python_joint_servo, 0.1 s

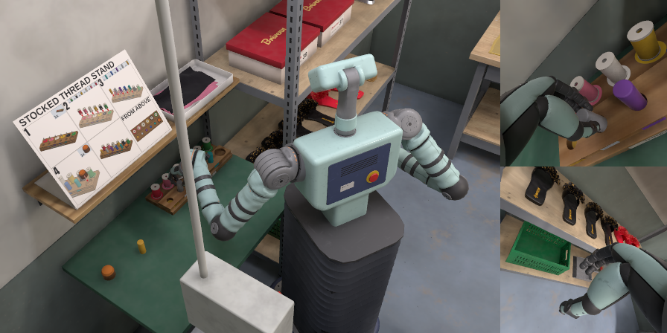R joints -38 30 -5 136 28 -62 34, 223 -300 9, 0 0 -100, 100 1 0, 55, tips 13 5 105, 18 73 105, 3 73 106. L joints 8 33 6 107 40 -100 74, 446 440 70, 0 -1 -100, -77 -64 0, 17, tips 13 -24 104, 18 -52 105, 3 -55 105. Torso joints 285. Base. Camera -938 770 1544, 64 -30 -71, -44 -90 -2
right.servo_j([-0.663, 0.519, -0.094, 2.379, 0.492, -1.074, 0.597])
right.gripper.move(0.055)
right.move_thumb(0.013, 0.005, 0.105)
right.move_index(0.018, 0.073, 0.105)
right.move_middle(0.003, 0.073, 0.106)
left.servo_j([0.139, 0.568, 0.110, 1.859, 0.689, -1.747, 1.292])
left.gripper.move(0.017)
left.move_thumb(0.013, -0.024, 0.104)
left.move_index(0.018, -0.052, 0.105)
left.move_middle(0.003, -0.055, 0.105)
torso.move(0.285)
base.move(0.000, 0.000, 0.000)

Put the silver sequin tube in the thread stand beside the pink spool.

right.gripper.move(0.056)
right.move_index(0.018, 0.074, 0.105)
right.move_middle(0.003, 0.074, 0.106)
left.servo_j([0.137, 0.569, 0.111, 1.858, 0.690, -1.744, 1.291])
left.gripper.move(0.002)
left.move_thumb(0.013, -0.030, 0.102)
left.move_index(0.018, -0.048, 0.104)
left.move_middle(0.003, -0.053, 0.104)
